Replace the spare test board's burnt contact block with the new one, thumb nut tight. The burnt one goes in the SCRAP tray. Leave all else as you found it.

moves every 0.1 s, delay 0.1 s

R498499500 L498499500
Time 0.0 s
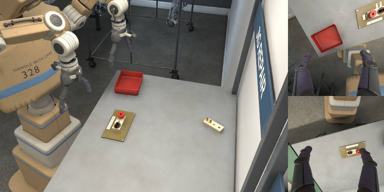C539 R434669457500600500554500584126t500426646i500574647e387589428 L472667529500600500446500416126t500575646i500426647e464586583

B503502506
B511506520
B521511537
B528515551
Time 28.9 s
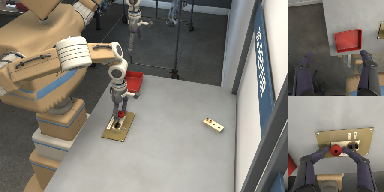C539 R473706475500600500453500412035t500473646i500525646e444608437 L488668554500600500469500405126t500575646i500426647e467586605

R498499500499554500500
R498499499500554499500
R499499499500554499500
R499499499500555500500e503509498
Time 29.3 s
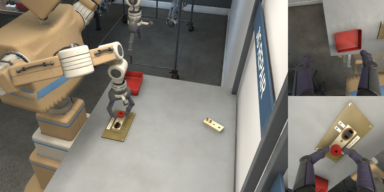C539 R473706475500600500407500464035t500473646i500525646e445613434 L488668555500600500469500405126t500575646i500426647e466586605

R499499500500555500500
R498499500500556500500e501502501
R498499499500555500500
R499498499500555500500e500500502
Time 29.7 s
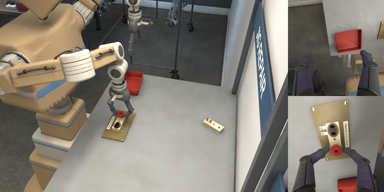C539 R473706475500600500411500545035t500473646i500525646e446616433 L488668554500600500469500405126t500575646i500426647e467586605

R499499500500555500500
R498499500500555500500e500499502
R498499499500555500500
R499498499500556500500e500498502
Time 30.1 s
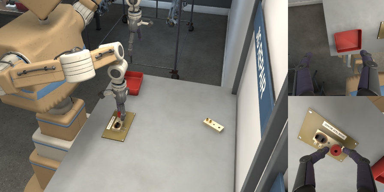C539 R473706475500600500483500598035t500473646i500525646e446616433 L488667554500600500469500405126t500575646i500426647e466586605

R499499500500555500500
R498499500500554500500e500499502
R498499500500555500500
R499498500500554500500t500505500i500496500e501503500
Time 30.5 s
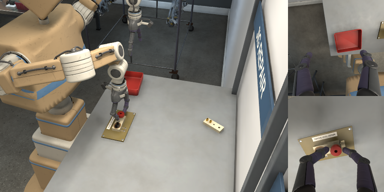C539 R473706475500600500561500579035t500473646i500525646e446616433 L488668554500600500469500405126t500575646i500426647e467586605

R499499499500545500500
R499499499500535500500t500505500e500501498
Rt500504500i500496500
R499498499500499499500t500506498i500493498
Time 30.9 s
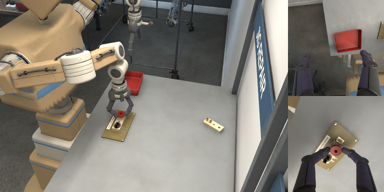C539 R473706475500600500595500531028t500478646i500522646e446617433 L488668554500600500469500405126t500575646i500426647e467586605

R499498499500483499500t500517493i500476490
R499499500500470500500t500527487i500464481 L499499498500499500500t500495500i500506500
R499499500500457500500t500525488 L499502492500494501500t500488500i500512500
R499498500500449500500i500467483 L498506485501489502500t500488500i500512500
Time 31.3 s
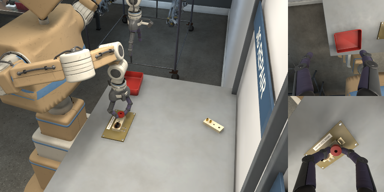C539 R473706475500600500581500559022t500480645i500519645e446616433 L488668554500600500471500404125t500572646i500430647e467586605

R499498500500446500500t500523490i500468485 L498507481501485503500t500490500i500511500
R499498499501445500500i500469485e496487505 L498507481500482504500t500493500i500511500
R498498500501445500500 L498507483500480504500t500495500i500511500
R498498500500445500500t500522491i500470486 L498507484500480504500t500495500i500511500
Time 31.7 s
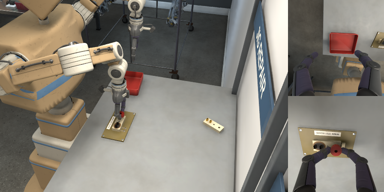C539 R473706475500600500512500599022t500480645i500519646e445611435 L487671546494600500494500400097t500558646i500444647e471587598

R499498500500446500500t500521491 L498506485500481504500t500494500i500511500
R499498500500445500500i500471486 L498505486499481504500t500493500i500511500
R498498499500445500500i500471487e496489508 L498505486499481504500t500492500i500511500
R499498499500445500500 L498506487499481504500t500492500i500512500
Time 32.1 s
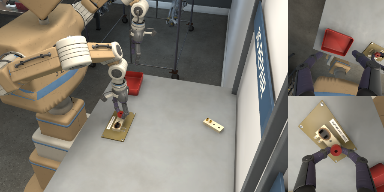C539 R473706475500600500436500577023t500480645i500519646e444607437 L487675540488599497524500403077t500551646i500457647e476591593

R499498499500445500500 L498506487498481503500t500492500i500505500
R498498500501445500500 L499505487498481503500t500492500i500505500
R498498499501446500500t500520492i500472487 L499505488498481503500t500492500i500503500
R499498499500445500500t500519492e499498503 L498506487497481503500t500500499
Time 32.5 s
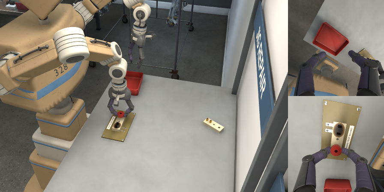C539 R473706475499600500400499506023t500480645i500520646e442603441 L487678534484598491550501414059t500541646i500465647e479595592

R499498499500445500500i500473488e501502500 L497506487497481503500t500490498i500518496
R498498499501445500500e501502499 L498506487497480503500t500495500i500501500
R499498499501445500500e500500500 L498507487497480503500i500498500
R499498499500445499500e501501500 L498507487497481503500t500499501
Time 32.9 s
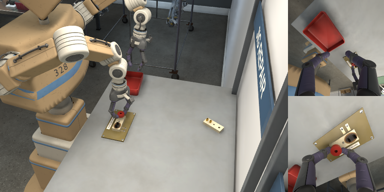C539 R473706475499600500428500430023t500480645i500520646e441602441 L487681528483597482574500432043t500533646i500474646e482600593

R498498500500446499500 L498507486496482502500
R498499500500445500500e501502501 L497509485496481502500
R499499499500445500500e502504498 L497510484496480502500e505510498
R499499499501446500500 L498510483497482501500
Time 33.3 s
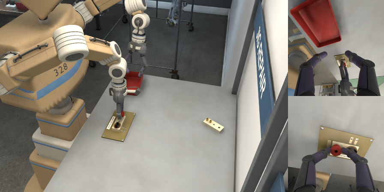C539 R473706475500600499503499400023t500480645i500520646e441602442 L486685522486595473590500456048t500533646i500468646e485605594

R499499499501445500500e501502500 L498510483497486501500
R499499500500447500500 L497510485498491500500
R499498500500457500500 L498507489499496500500
R498497499500466500500 L498504492
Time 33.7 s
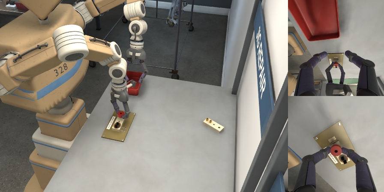C539 R473706475500600500573500431023t500480645i500520646e441602442 L486690515491594468596500473048t500533646i500468646e487608591

R499497499500481500500 L498502495
R499496500
L499499499
hold
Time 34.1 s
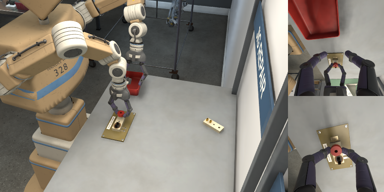C539 R473705475500600500587500450023t500480645i500520646e440600444 L486691514491594467596500474048t500533646i500468646e488609589

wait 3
L498498499
L497497499
hold
hold
